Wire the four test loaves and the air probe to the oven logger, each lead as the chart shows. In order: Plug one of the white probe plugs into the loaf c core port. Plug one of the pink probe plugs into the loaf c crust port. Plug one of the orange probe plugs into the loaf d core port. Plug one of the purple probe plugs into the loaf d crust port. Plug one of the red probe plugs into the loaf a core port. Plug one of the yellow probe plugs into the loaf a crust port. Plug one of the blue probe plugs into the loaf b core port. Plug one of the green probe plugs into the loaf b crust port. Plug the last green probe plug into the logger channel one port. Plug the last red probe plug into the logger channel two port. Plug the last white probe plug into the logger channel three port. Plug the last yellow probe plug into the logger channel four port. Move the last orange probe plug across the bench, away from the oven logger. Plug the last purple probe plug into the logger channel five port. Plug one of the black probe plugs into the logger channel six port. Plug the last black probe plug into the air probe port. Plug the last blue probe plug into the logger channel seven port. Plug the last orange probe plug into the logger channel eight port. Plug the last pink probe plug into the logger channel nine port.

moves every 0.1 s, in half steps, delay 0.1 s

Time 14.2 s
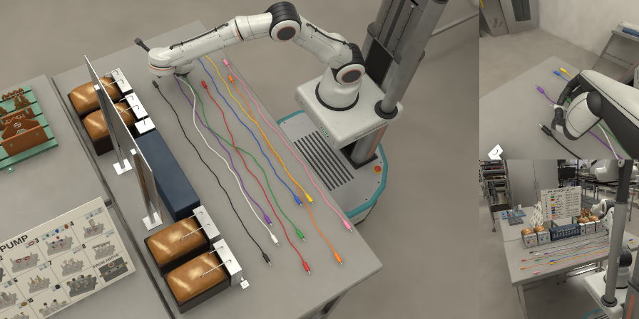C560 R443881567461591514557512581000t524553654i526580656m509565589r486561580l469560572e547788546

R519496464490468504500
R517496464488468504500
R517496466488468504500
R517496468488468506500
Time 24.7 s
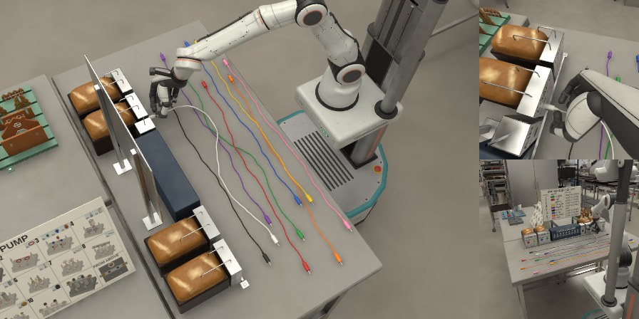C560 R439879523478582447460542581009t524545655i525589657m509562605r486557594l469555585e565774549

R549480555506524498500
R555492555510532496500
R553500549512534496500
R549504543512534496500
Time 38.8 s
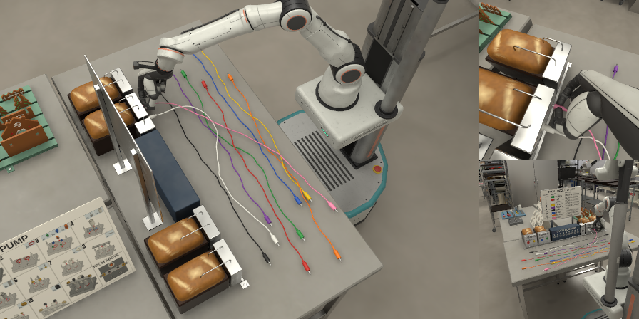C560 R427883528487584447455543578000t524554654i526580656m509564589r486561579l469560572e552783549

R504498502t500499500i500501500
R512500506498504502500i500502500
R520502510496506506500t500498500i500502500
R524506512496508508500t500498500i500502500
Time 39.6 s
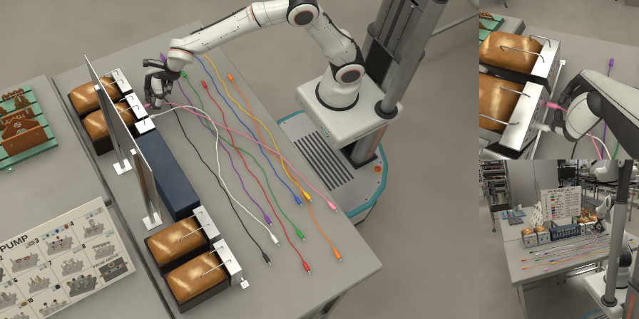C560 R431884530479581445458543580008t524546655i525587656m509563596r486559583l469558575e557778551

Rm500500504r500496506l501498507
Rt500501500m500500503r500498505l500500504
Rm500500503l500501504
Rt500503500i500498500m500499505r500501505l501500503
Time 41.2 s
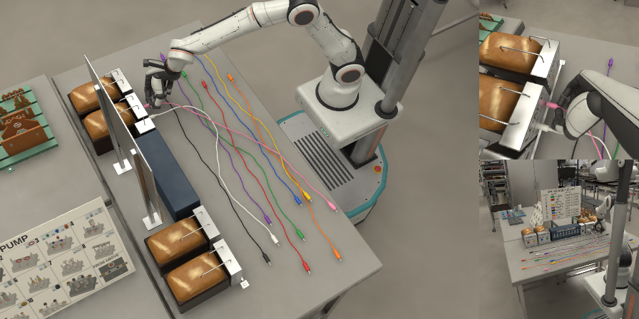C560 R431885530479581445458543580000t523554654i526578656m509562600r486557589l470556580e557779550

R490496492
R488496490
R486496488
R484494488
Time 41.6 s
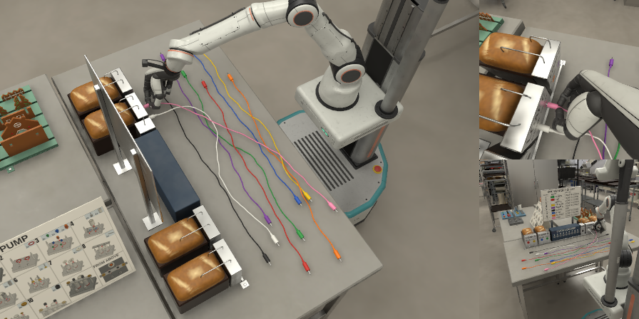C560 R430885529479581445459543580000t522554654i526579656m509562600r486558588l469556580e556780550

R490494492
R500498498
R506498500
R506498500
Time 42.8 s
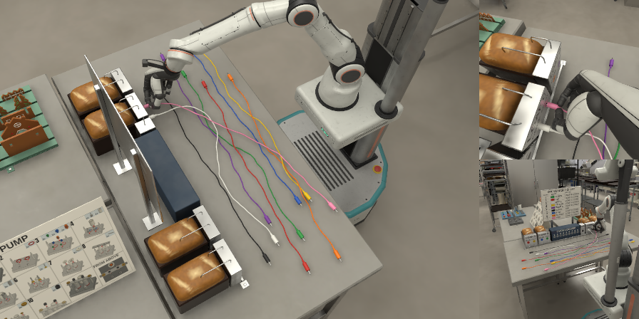C560 R430884529479581445458543580000t522553654i526578656m509562600r486558588l469556580e556779550

R492498488
R490496490
R488494492
R488496494
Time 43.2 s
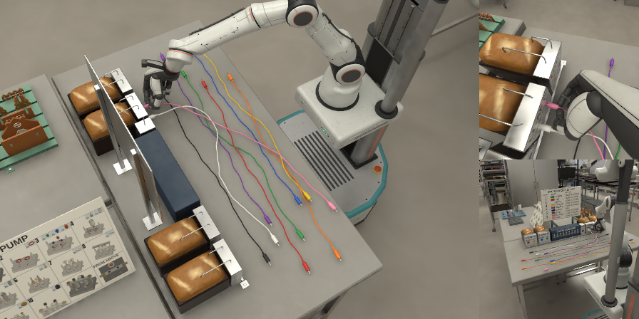C560 R430884529479581445458543580000t521553654i526579656m509562600r486558588l469556580e556780550

R490500496
R492502496
R494504492
R496502492
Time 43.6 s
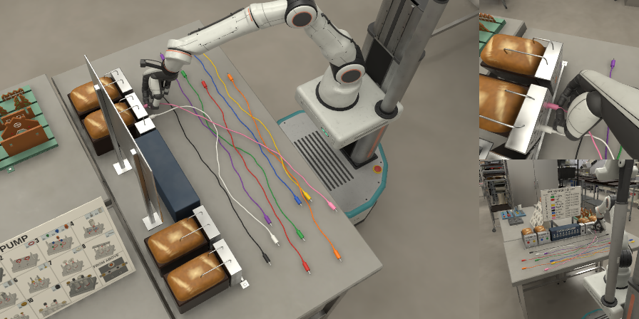C560 R429884529479581445458543580000t521553654i526579656m509562600r486558588l469556580e555780550

R498498492
R502498496
R506498500
R508500502
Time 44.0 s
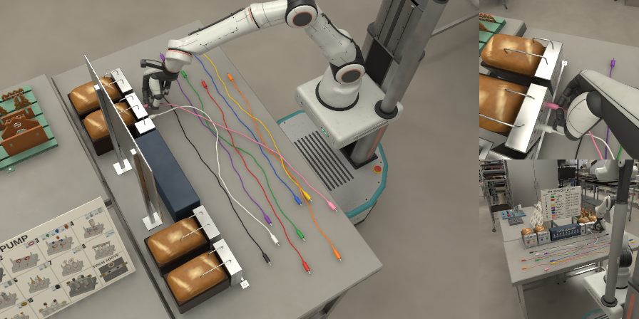C560 R429884529479581445458543580000t522553654i526579656m509562600r486558588l469556580e556779550

R508500502
R506498502
Ri501496499
Rt501504498i501496498m500500498r499500498l501501499
Rt501505498i501495498m500500496r499501496l501501497
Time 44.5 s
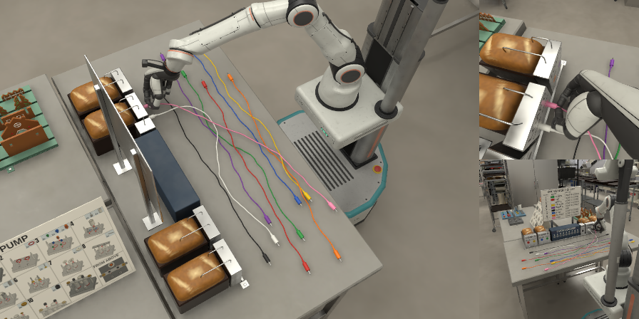C560 R430884529479581445458543580000t524554654i526578656m509562599r486558588l469556580e556779550

Ri501494497m500500496l501501497
Rt501506497m500500496r500501496l500501497
Rt501507497i501494497m500500496r500501496l500501497
Rm500501496r500501496l500501497
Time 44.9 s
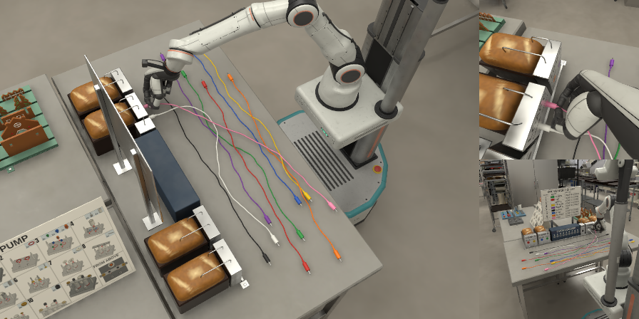C560 R430884529479581445458543580000t525554654i527577656m510562593r486559583l469558575e556779550

Rt500505498i500495498m500500499r500500499l500500499
Rt500500499i500502499m500498504r500498504l501498503
R502500500t500493500i499509500m499499510r500498510l501498505
Rt500491500i499511500m499500507r500499507l501498509
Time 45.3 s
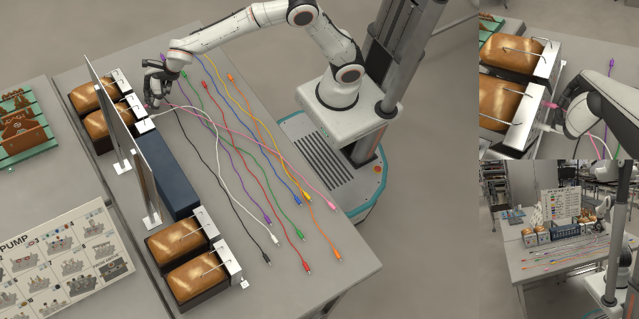C560 R430884529479581445458543580000t525553654i526578656m510561595r486558584l469557576e556779550

Rm500500504
Rm500500503r500500503l501500505
Rm500500503
Rm500500503r500500503
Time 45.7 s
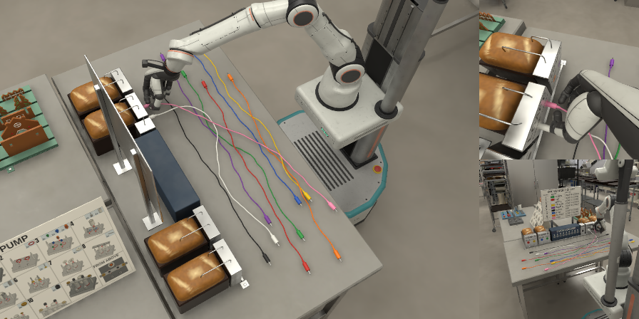C560 R430884529479581445458543580009t525544654i525589656m509561602r486557592l470556584e556779550

Rm500501503
hold
R502496502
R504482512
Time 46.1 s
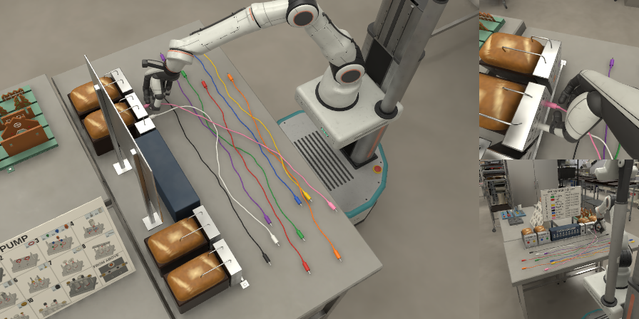C560 R430884529479581445458543580010t525544654i525589656m509562605r486557593l470556585e556779550

R510466524
R531460533502508498500
R549468537506518498500
R561480535508528498500
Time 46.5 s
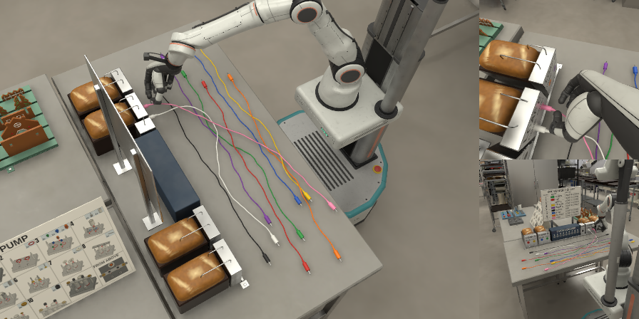C560 R434878535477582447462542582010t525544654i525589656m509562605r486557593l470556585e564774552

R563492527510532496500
R562500521512534494500
R556504517512534494500
R552506515510534496500
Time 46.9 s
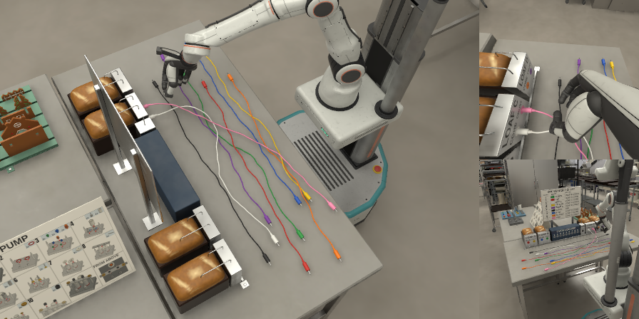C560 R447877541467586460484537592010t525544654i525589656m509562605r486557593l470556585e572770551

R550504515510532496500
R548502515510532494500
R546504513512534494500
R544504511512534496500
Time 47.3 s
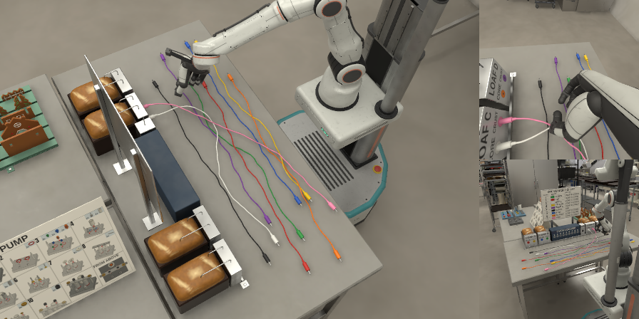C560 R457878546461589475509531595010t525544654i525589656m509562605r486557593l470556585e575769549

R544504513512534496500
R544504513510534494500
R542506513510536494500
R542506511510536494500
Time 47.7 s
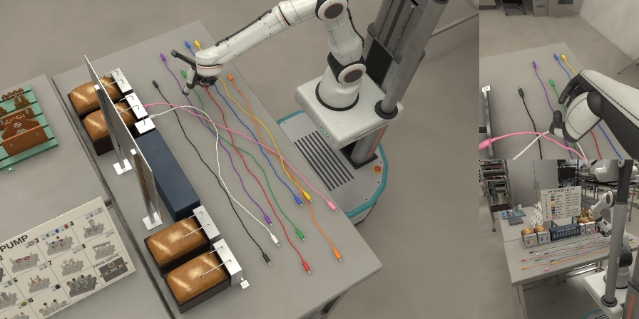C560 R468879550460591494537522590010t525544654i525589656m509562605r486557593l470556585e575769547

R542506511510534496500
R542504513510534496500
R542504513510534494500
R542506513510534494500
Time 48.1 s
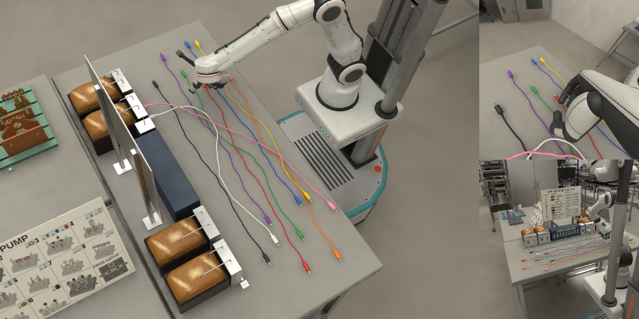C560 R476880553462592509557516581010t525544654i525589656m509562605r486557593l470556585e572770545

R544506515512534496500
R546506517512534496500
R548506517510534496500
R552508519510534496500
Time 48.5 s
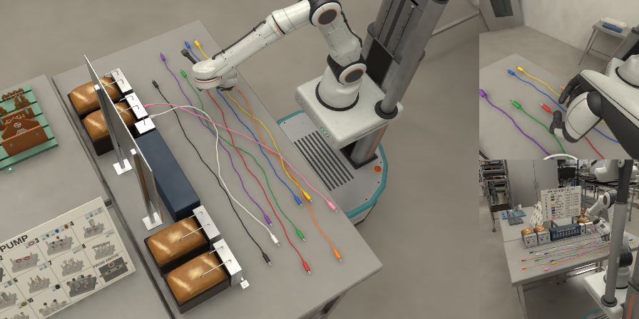C560 R487881558470592526578508562010t525544654i525589656m509562605r486557593l470556585e570772544

R556510521510534494500
R558514523510532494500
R556518523508528496500
R542524517504518498500
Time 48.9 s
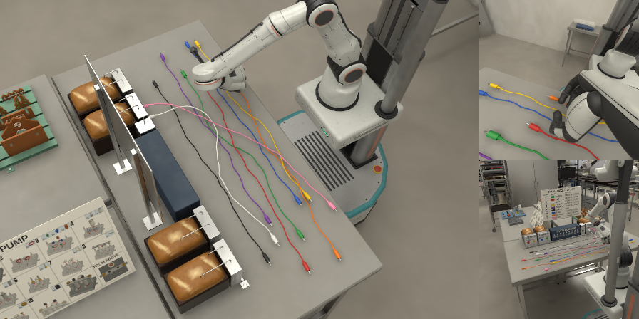C560 R499883562479590538589502545010t525544654i525589656m509562605r486557593l470556585e568772545

R524526510502508498500
R510518506
hold
hold
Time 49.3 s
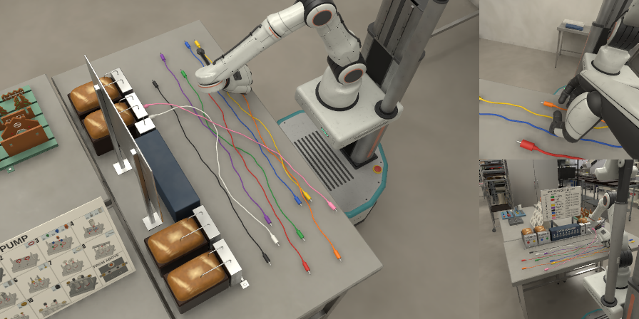C560 R503888564482590540592500539010t525544654i525589656m509562605r486557593l470556585e567773545

hold
R502504520500496500500
R503512538500492500500
R505520544500492500500
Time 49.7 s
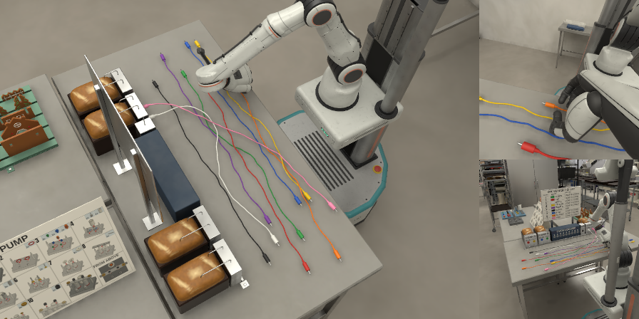C560 R504890569481590539590500543010t525544654i525589656m509562605r486557593l470556585e567773546

R503524538500494500500
R502530524500496500500
R502530510
R502520504
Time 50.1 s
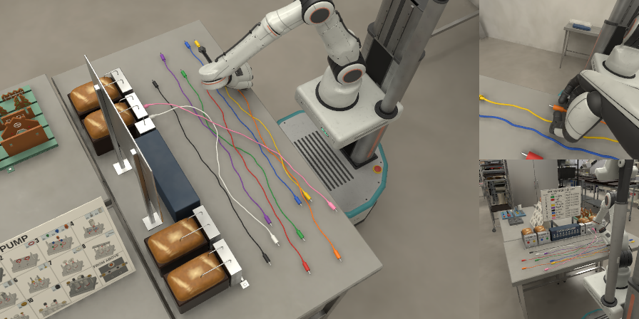C560 R504896574480590539589500545009t525545654i525588656m509562605r486557593l470556585e565774547

hold
R502506500
Rt499502500i499498500m500500499r500500499l500500498
Rt499505499i500496499m500499495r500500496l500500496
Rt500509497i501492497r500500496
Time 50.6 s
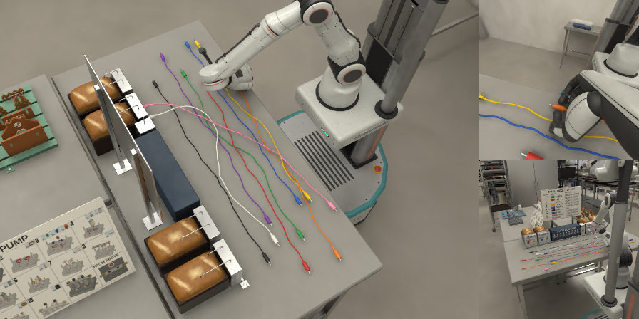C560 R504896574480590539589501545006t526547653i525586655m509562603r486557592l470556583e566774547

Rt500514495i502488495m500500495r500500496l501501496
R502500502t500512496i502489496m500500495r500500496l501501496
R502496502t500510497m500500496r500501496
R502492500t501511496i502490496m500500496r500501496l500501497
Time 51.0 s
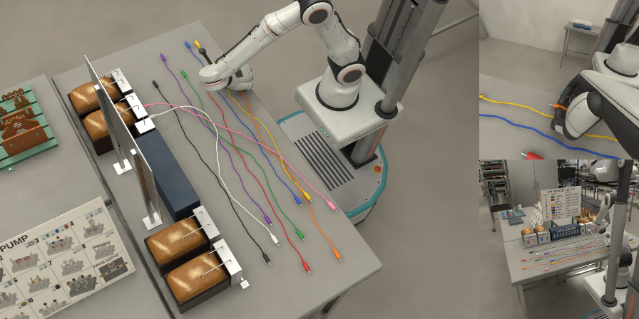C560 R504896574480590539589500545000t525553652i526581654m509561596r486558586l470557578e565774547

R502486500t501512496i502489496m500500496r500501496l500501497
R502480500t501508497i501492497m500500496r499501496l500501497
R502476500t500504499i500496499m500501496r499501496l500501497
R500474500
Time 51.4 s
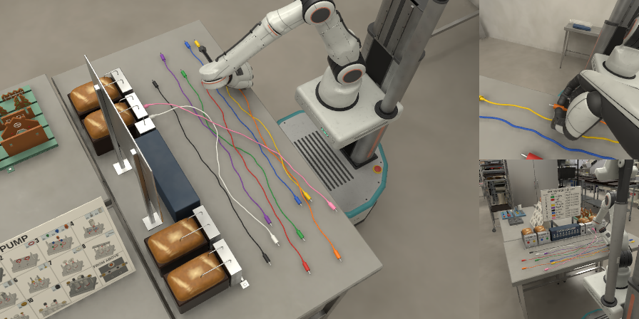C560 R504892574480590539589500545000t525553653i526581655m509562590r486559581l469559573e568772547

R500474502m500502498r500502498l500501498
R502482502t501506498i501494498m500502499
hold
R500500500r499501499
